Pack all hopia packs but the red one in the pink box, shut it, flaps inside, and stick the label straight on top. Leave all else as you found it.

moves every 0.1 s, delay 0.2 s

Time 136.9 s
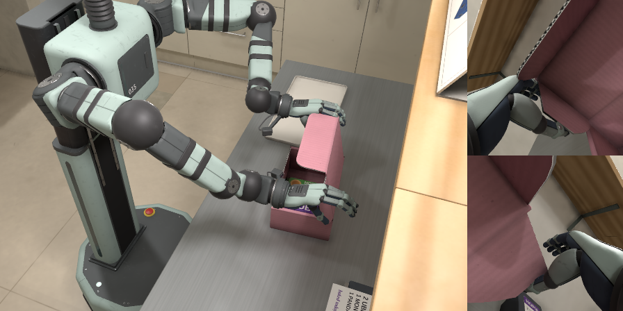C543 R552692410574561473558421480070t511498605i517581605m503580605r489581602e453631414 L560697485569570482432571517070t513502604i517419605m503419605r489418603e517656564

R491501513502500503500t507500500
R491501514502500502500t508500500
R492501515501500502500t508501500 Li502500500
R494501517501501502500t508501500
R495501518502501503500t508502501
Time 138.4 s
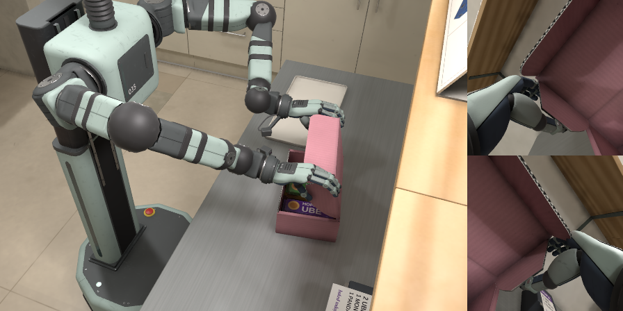C543 R546694428567571476566429476069t515499604i517581605m503580605r489581602e451631412 L559697485569570483432571517057t512494606i517425606m503423605r489418603e517656564

Lt501504499i500497500
R499499500501500500500t500499500m500501500r500501500 L499499500499500500500t501505499i500497500m500499500
R500498499506498499500t500495500i500504500m500505500r500504500 L501499500493501502500t501507499i501496500m500497500r500498500
R501497498510497497500t500491499i501507499m500508500r500507500 L502500501488502503500t501511499i501492499m500492500r500494500
R501498497511495497500t501490498i501507499m500508500r500507500 L502500501487503503500t501513499i501490499m500490500r500493500e497518512
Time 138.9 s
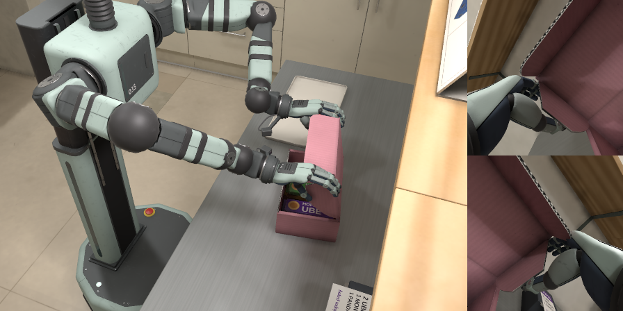C543 R546694428567571477567429476069t513499604i517581605m503581605r489581602e451631412 L559697485569570482432571517060t512495605i517423606m503421605r489418603e517656564

R500499497511494497500t502492497r500505500 L501500500487504503500t501511498r500494499
R498501497510494497500e496506494 L499502500488504502500t502509498i500495499
R496503498508494497500 L497503499490504502500
R494506499506494497500t503499500 L496505499493504501500t503505499
R494506501504495497500t504501501 L495505501495503500500
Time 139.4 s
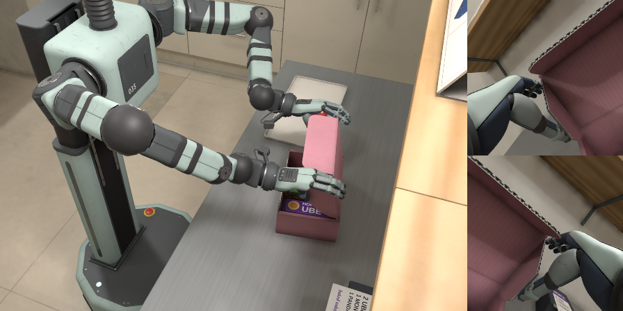C543 R547694427572570497566432468080t512487602i518589604m503590605r489590602e449631409 L560697484563568462428569505080t511509603i518412604m503411606r489411602e515664570

R495504501t503503501 Lt503502499
Rt503505501 L498501501499501500500t503501500
Rt502505501 Lt503500500
Rt502505501 Lt503499500
Rt502505501 Lt502499500
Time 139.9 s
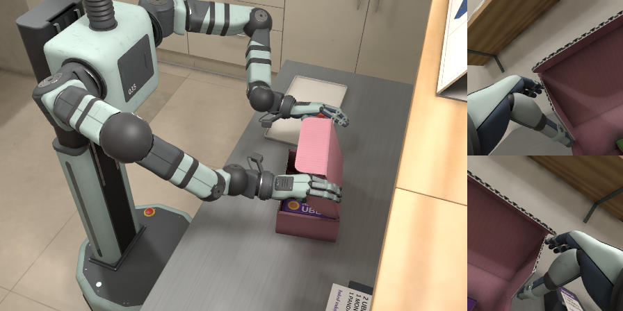C543 R545697427574567506565431468080t514489602i518589604m503590605r489590602e448634408 L559699484560565454427569503080t512513602i518411604m503411606r489410602e515665572

Rt502504501
Rt501504501
Rt501502501 Lt503500500
Rt501500500 Lt503499500
Rt501499499
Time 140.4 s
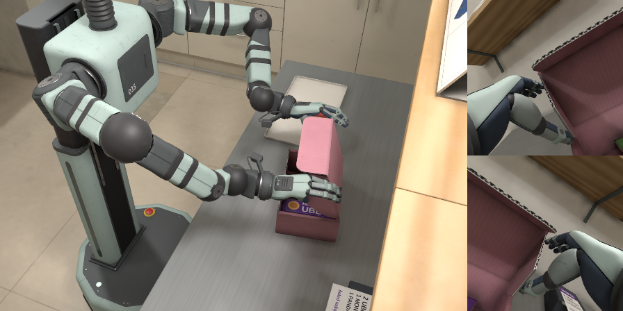C543 R545697427574567506565431468080t514495604i518589604m503590605r489590602e448634408 L559699484560565454427569503080t513512602i518411604m503411606r489410602e515665572

Lt502498501
Lt502497501
Rt501499500
Lt502497501
Lt502497500
hold
Lt502497500
hold
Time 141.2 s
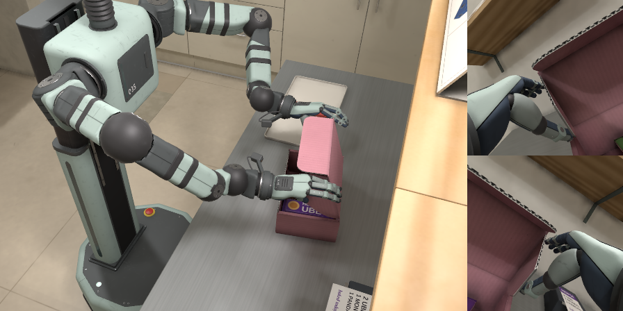C543 R545697427574567506565431468080t513495603i518589604m503590605r489590602e448634408 L559700484560566454427569503080t514509603i518411604m503411606r489410602e515665572

hold
Lt501499500
hold
Lt500499500
hold
hold
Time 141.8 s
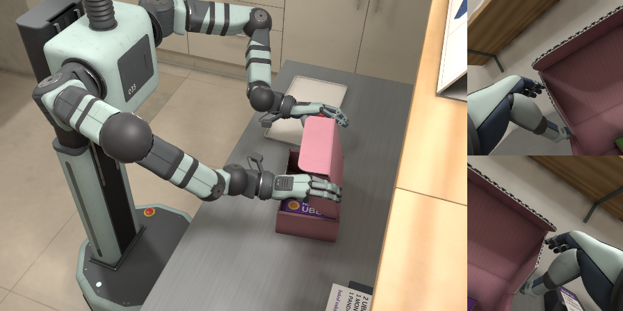C543 R545697427574567506565431468080t513495603i518589604m503590605r489590602e448634408 L559700484560565454427569503080t514507603i518411604m503411606r489410602e515665572

hold
hold
Rt502499500
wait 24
Rt501499499
hold
hold
hold
hold
hold
hold
hold
hold
hold
hold
hold
Rt502499500
hold
hold
hold
hold
hold
hold
hold
hold
hold
hold
hold
hold
hold
hold
hold
hold
hold
hold
hold
Lt502499500
hold
hold
hold
hold
hold
hold
hold
hold
hold
hold
hold
hold
hold
hold
hold
hold
hold
hold
hold
R500500497500499500500 L501495504
R502500493499498500500t502499500 L503491508501501500500
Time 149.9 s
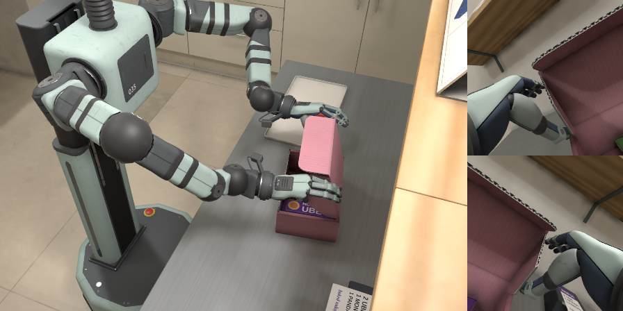C543 R545697427574567506565431468080t513495603i518589604m503590605r489590602e448634408 L559700484560565454427569503080t514506603i518411604m503411606r489410602e515665572

R503497490498497500500t502499500 L505491510503502499500
R504493489496495500500 L508492510505503498500
R506490489494492500500 L509490508507505497500
R508489491492490501500 L509489506508507497500
R508489494491489501500 L509490503509508497500t500500501
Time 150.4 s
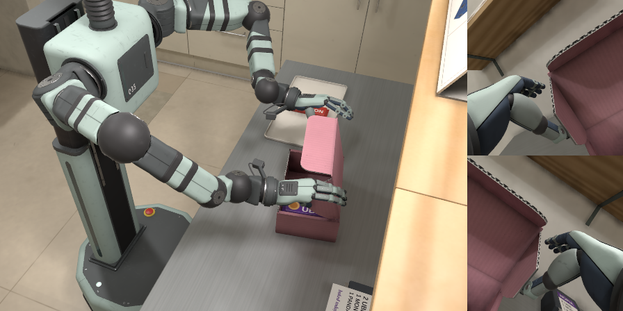C543 R547695422573568508568430476080t515494603i518589604m503590605r489590602e447634407 L563696488559567455429570510080t514506603i518411604m503411605r489410602e514663579

R506490497491489500500t499498501 L508491502509508497500t498502501
R505492497491489500500t498496501 L506492502509507497500t498503501
R504493496491489501500 L505493503510507496500e497494507
R502495497493491501500t498498500 L503495502508506497500t499503500
R501497499495493500500 L501497501506505498500
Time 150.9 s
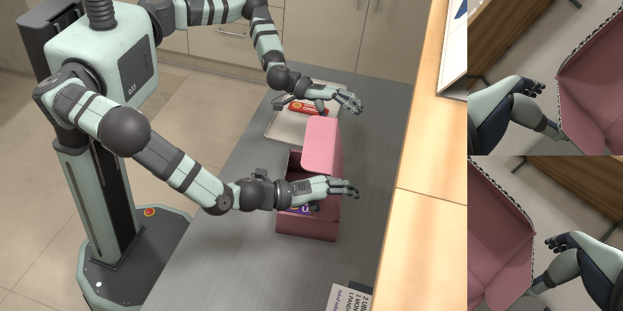C543 R552690419569571512571430505080t514490603i518589604m503590605r489590602e448631409 L568691489558571459438570534080t513509604i518411604m503411605r489410602e512657587

R499499500497496500500
hold
hold
R499499501
hold
hold
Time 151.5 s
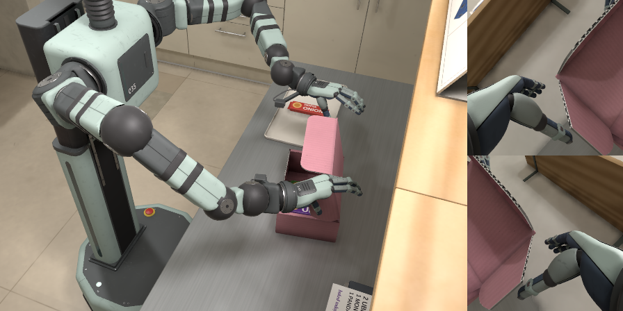C543 R552690419568572513571431514080t513489603i518589604m503590605r489590602e449631409 L569690490557572460441569541080t513511603i518411604m503411605r489410602e511656588

hold
R499499501
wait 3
R499499504 L496499498
R498499508 L493498495500500499500
R495499511501500498500 L491499492499500498500
R493499512501500496500 L490500491498500497500
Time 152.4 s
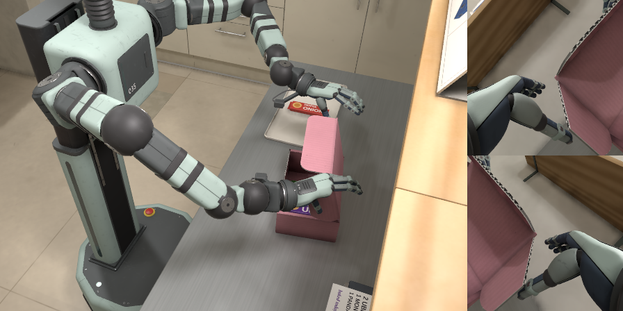C543 R552690421568572513571431514080t513489603i518589604m503590605r489590602e449631410 L567690488557572460441570541080t513511603i518411604m503411605r489410602e512656587

R493500511501500496500 L489500491498500497500
R494500511500500496500 L489500492498500497500
R495499512 L490500492499500497500
R496499512501500499500 L491500491
R497499511 L493500492t501500500
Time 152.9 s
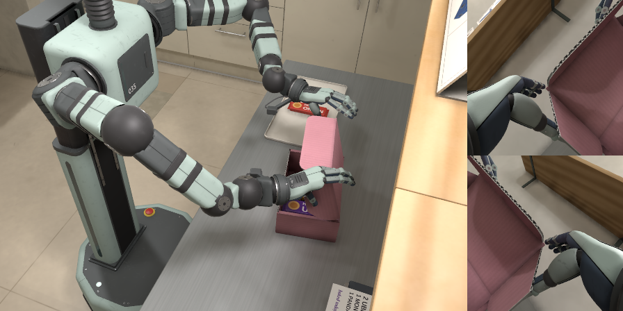C543 R550690426572568514566426513080t512489603i518589604m503590605r489590602e449631410 L563690484561568458444574538080t512511603i518411604m503411605r489410602e513658584

R497500511t502501500 L494499491
R498500510 L495499492
R499500508 L496499493
R499499505 L497500496499500500500t503499501
Rt503500501
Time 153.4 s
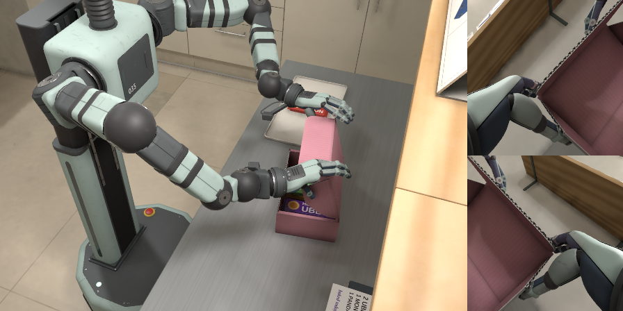C543 R549690432573567514566426512080t511490603i518589604m503590605r489590602e450630411 L560690479561567458445574539080t511511603i518411604m503411605r489410602e514658579

Rt504500501
hold
Rt504501500 Lt503499501
Rt504501500
R498499501500500499500
